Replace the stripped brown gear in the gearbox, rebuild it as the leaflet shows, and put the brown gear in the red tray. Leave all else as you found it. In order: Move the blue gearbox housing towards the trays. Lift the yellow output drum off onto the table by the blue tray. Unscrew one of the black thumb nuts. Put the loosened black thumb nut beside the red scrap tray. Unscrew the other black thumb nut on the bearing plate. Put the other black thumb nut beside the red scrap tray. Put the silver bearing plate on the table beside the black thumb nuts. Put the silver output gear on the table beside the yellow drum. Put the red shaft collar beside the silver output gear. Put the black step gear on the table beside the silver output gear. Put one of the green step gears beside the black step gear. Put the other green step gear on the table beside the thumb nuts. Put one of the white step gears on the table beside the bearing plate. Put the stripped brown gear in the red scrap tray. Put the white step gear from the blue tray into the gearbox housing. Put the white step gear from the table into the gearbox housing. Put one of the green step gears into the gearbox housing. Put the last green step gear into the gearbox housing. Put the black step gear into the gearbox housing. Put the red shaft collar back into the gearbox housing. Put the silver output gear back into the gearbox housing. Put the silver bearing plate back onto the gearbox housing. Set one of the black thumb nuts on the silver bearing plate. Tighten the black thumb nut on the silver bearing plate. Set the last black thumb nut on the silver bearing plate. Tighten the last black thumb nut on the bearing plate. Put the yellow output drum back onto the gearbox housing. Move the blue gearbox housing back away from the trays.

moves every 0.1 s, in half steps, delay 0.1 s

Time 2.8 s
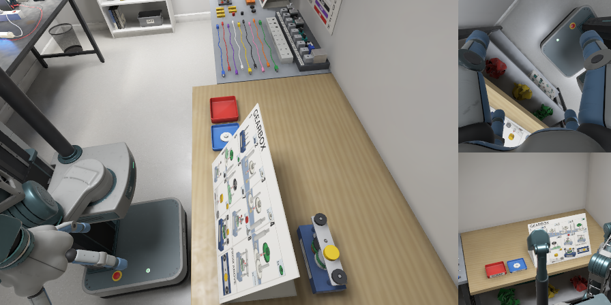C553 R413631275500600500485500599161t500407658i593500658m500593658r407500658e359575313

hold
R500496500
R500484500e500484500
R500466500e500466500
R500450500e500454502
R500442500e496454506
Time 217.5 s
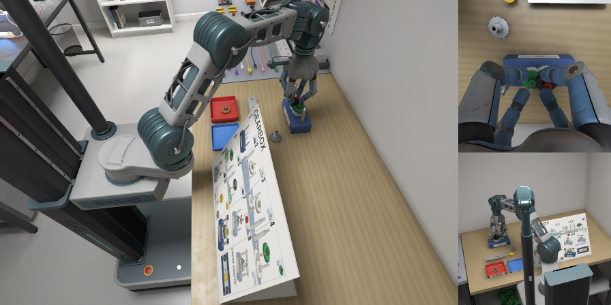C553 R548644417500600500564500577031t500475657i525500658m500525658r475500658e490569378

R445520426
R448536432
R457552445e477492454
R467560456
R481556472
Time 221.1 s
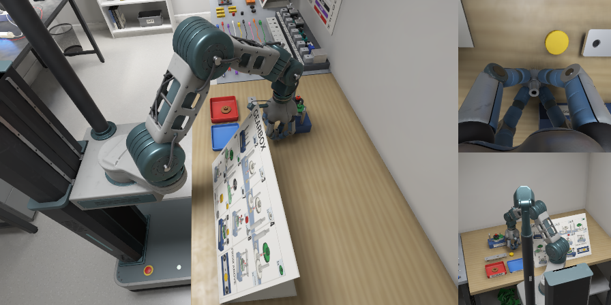C553 R533668398500600500564500577023t500478658i520500658m500520658r479500658e482564363

R511434511
R518420518
R525414523
R527418525
R536436536
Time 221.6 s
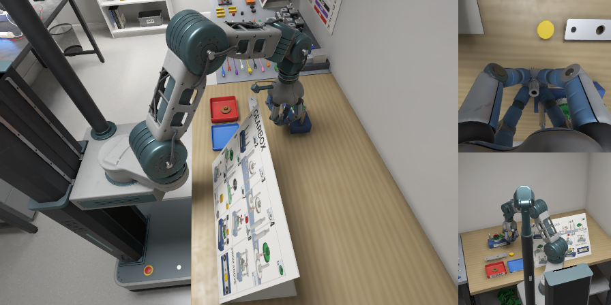C553 R537649401500600500564500577023t500478658i520500658m500520658r479500658e480561363

R550458547
R561482557
R564496561
R552502550
R539502538
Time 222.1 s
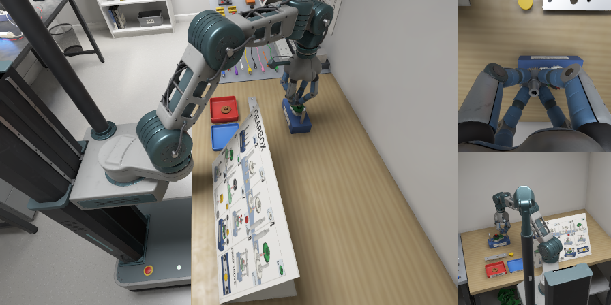C553 R550639413499600500564501577023t500478658i520500658m500520658r479500658e490568375

R520500520
hold
R500500500
hold
R500502500
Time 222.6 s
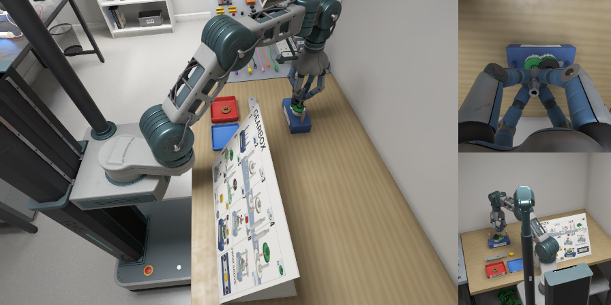C553 R555639418500600500564500577023t500478658i520500658m500520658r479500658e494572380

R500514500
R500526500
R500528500
R500520500
R500510500
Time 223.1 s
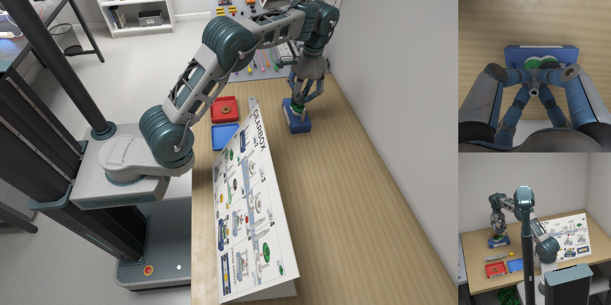C553 R555644418500600500564500577023t500478658i520500658m500520658r479500658e494573380

hold
hold
hold
R500510500e504508496
R500520500
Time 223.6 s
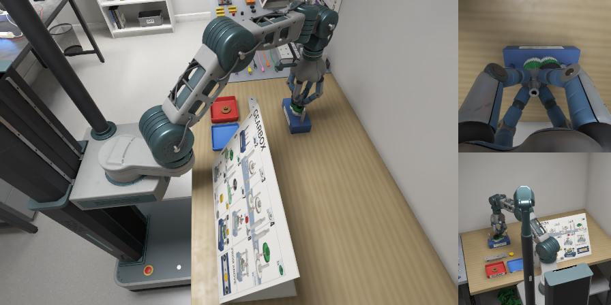C553 R555645419500600500564500577023t500478658i520500658m500520658r479500658e495573380

R500522500
R500516500
Rt500507497i490500495m500491495r510500495
Rt500501499i498500498m500499498r502500498
Rt500497499i504500499m500504499r497500499
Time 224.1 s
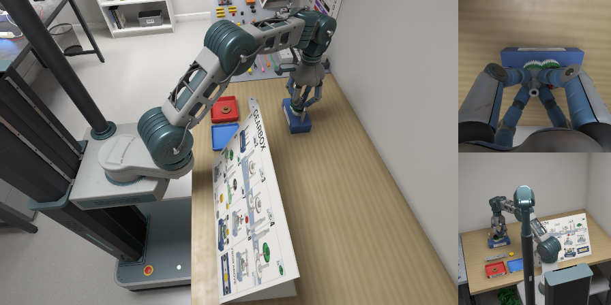C553 R555650418500600500564500577023t500478658i521500658m500520658r479500658e495575380

R500500500t500496500i505500500m500505500r496500500
Rt500496500i505500500r495500500
Rt500498500i502500500r497500500
Rr499500500
Rt500501500
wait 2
R500486500
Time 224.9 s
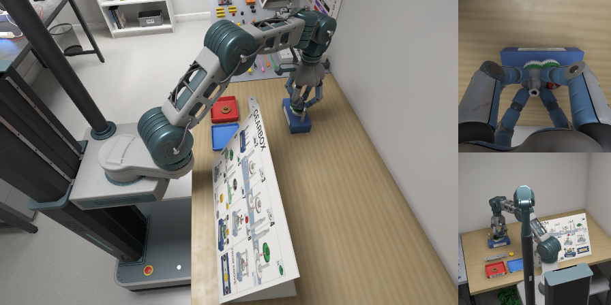C553 R555650418500600500564500577031t500475657i525500657m500525657r475500657e495575380

R500474500
R500468500
R498468500t500494500i506500500m500506500r495500500
R488470503t500483500i516500500m500517500r484500500
R473474509
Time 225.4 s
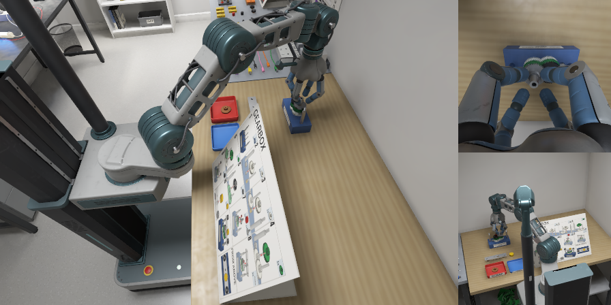C553 R555645419500600500564500577031t500475658i525500657m500525657r475500657e495573380

R446486518i511500500m500511500
R422498525500502500500
R407516531
R403534531
R409554531
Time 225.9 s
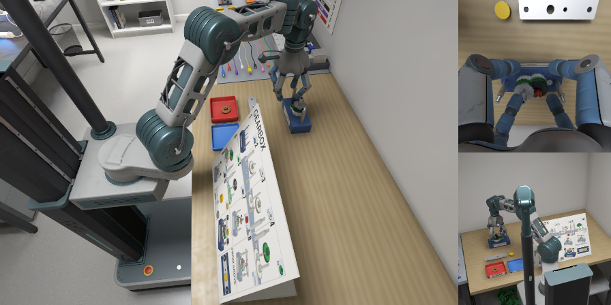C553 R540642424501600500564500576064t500458658i541500658m500541658r459500657e485566378

R417564528
R422566525
R430562524
R451556516e491512511
R475548507
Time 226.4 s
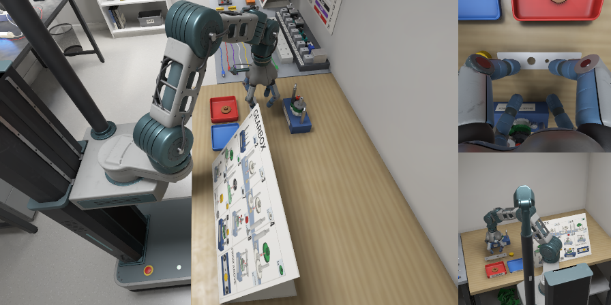C553 R518658431501600500565500576064t500458658i541500658m500541658r459500657e476563380

R492528501
hold
hold
hold
R500514500500502500500
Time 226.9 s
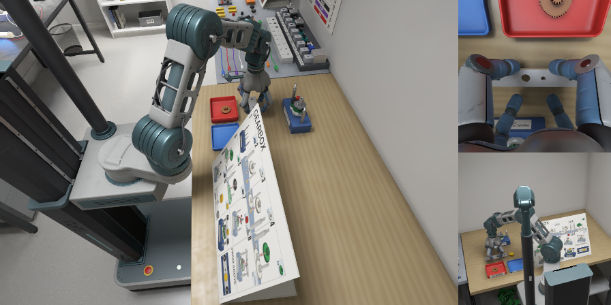C553 R515664432500600500564500577064t500458658i541500658m500541658r459500657e476565381

R500528500
R500530500
R500520500
hold
hold
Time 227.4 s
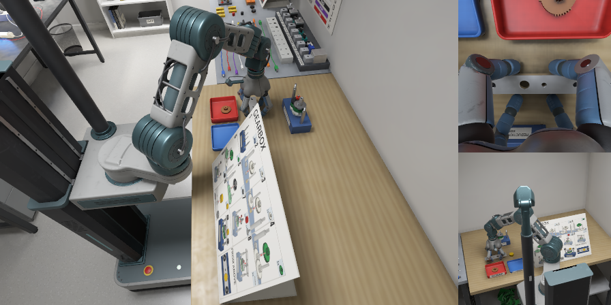C553 R515669432500600500565500576064t500458658i541500658m500541658r459500657e478567383

Rt500505500i495500500m500495500r505500500
R500500498
Rt500505500i495500500m500495500r505500500
Rt500505500i495500500m500495500r505500500
Rt500505500i495500500m500495500r505500500
Rt500501500i499500500m500499500r501500500
Rt500504498i492500497m500492497r508500497
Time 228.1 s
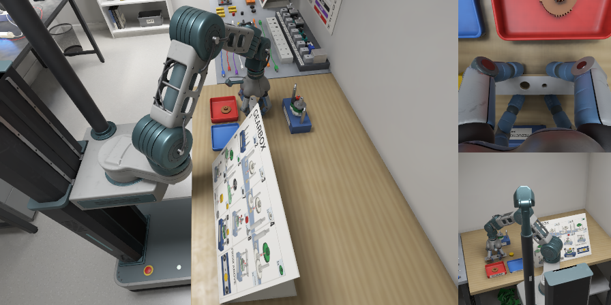C553 R515670432500600500565500576051t500465657i535500658m500535657r465500657e478567383

Rt500509496i485500494m500485494r515500494
Rt500513495i480500492m500480492r519500492
Ri482500493m500482493r518500493
Rt500511496
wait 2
R500492500
R500482500
R500478500
R502476500
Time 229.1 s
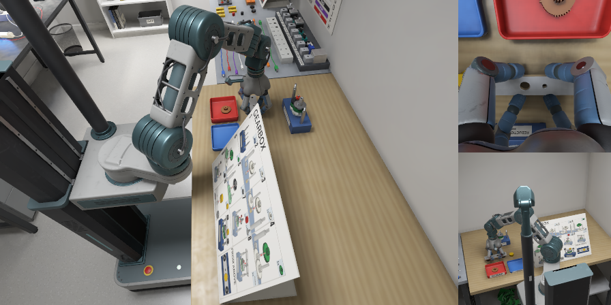C553 R515668432500600500565500576048t500467656i534500657m500534657r466500657e477566383

R508468499
R516456496
R535444492
R555438486
R566432482
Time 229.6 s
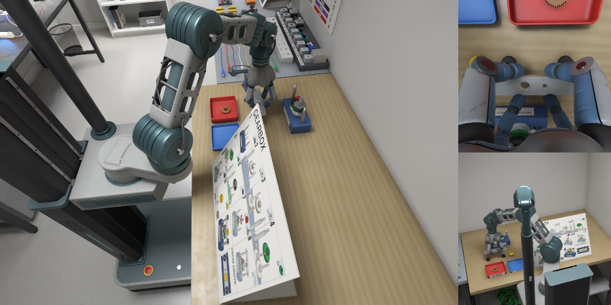C553 R518658431500600500565500576048t500467656i534500657m500534657r466500657e477564380

R570430482500498500500
R574434481
R580444481
R588468480
R592488477
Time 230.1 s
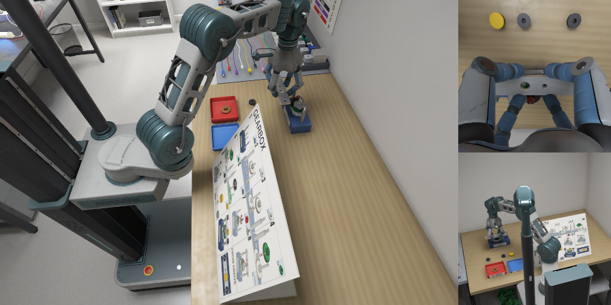C553 R540640426500600500564500577048t500467656i534500657m500534657r466500657e484565379

R578500481
R557502485
R529500493
hold
hold
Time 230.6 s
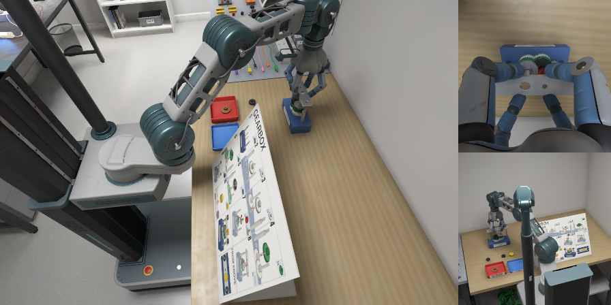C553 R555639422500600500564500577048t500467656i534500657m500534657r466500657e495573382

hold
hold
R500512500
R500524500
R500526500
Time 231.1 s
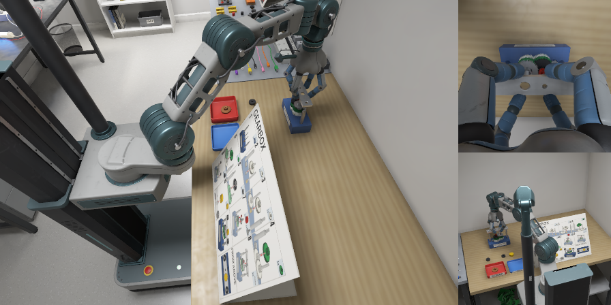C553 R555640422500600500564500577048t500467656i534500657m500534657r466500657e494573383

R498520500
R498510500
hold
hold
hold
R500510500
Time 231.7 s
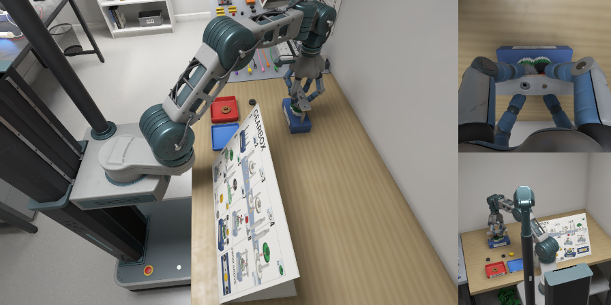C553 R555645422500600500564500577048t500467656i534500657m500534657r466500657e495573383

R500520500e504512496
R500520500
R500512500t500508498i487500496m500487496r513500496
R500506500t500503500i495500499m500495499r504500499
Rt500499500i501500500m500501500r499500500
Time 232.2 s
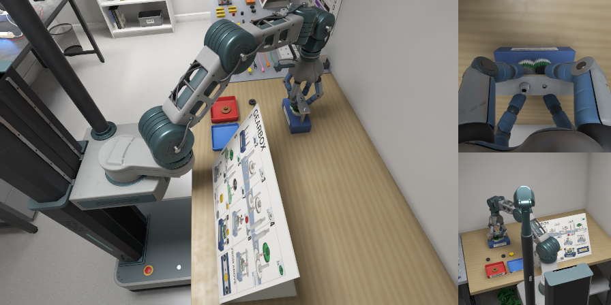C553 R555649422500600500564500577049t500466657i534500657m500534657r466500657e495575382

Rt500497500i503500500m500503500r497500500
Rt500495500i505500500m500505500r495500500
Rt500494500i506500500m500506500r494500500
Rt500495500i505500500m500505500
Ri503500500
Rt500499500i501500500m500501500r499500500
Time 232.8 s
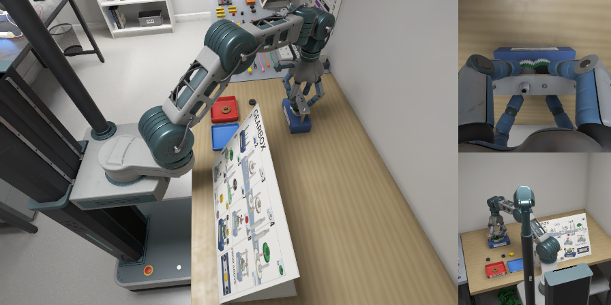C553 R555649422500600500564500577061t500460657i540500657m500540657r460500657e495575382

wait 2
R500488500
R500474500
R500468500
R498468500t500505500i494500500m500494500r505500500
R491470505t500511500i488500500m500488500r511500500
